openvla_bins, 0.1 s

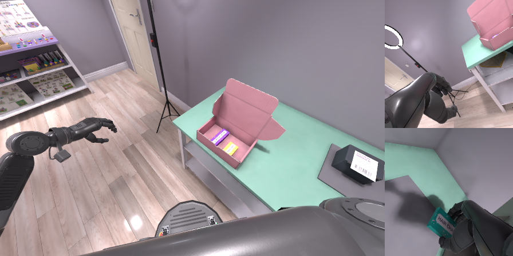R 796 297 414, -13 73 67, 81 47 -36, 51, tips 15 15 124, 21 81 125, 4 81 126, -13 79 121, -28 76 110. L -360 30 558, 18 35 92, -50 84 -22, 34, tips 15 -22 124, 21 -71 125, 4 -72 125, -12 -72 121, -28 -74 110. Base. Head -10 50. Camera 1390, 0 -62 -79

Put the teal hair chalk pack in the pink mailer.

124 121 124 128 125 124 95 128 128 128 128 128 128 128 128 128 128 128 128 128 128 128 128 128 128 128 128 128 91 128 128 128 128 128 128 128 128 128 128 128 128 128 128 128 128 128 128 128 128
